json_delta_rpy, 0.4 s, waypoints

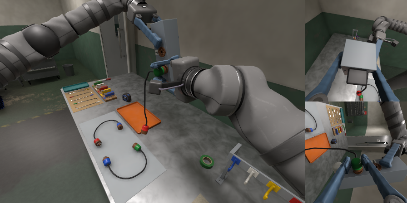R 572 46 435, 38 91 -20, -4 23 97, 29. L 640 71 522, -9 -85 -51, -99 14 -4, 63. Camera 242 -210 589, 65 54 -53, 65 -76 2

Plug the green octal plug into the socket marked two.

{"right": {"position": {"x": 7.5, "y": -1.8, "z": 0.3}, "rotation": {"roll": 0.1, "pitch": 0.3, "yaw": -0.8}, "grip": 0.00}, "left": {"position": {"x": -5.9, "y": 0.0, "z": 1.0}, "rotation": {"roll": -0.3, "pitch": 3.2, "yaw": -1.3}, "grip": 0.43}}
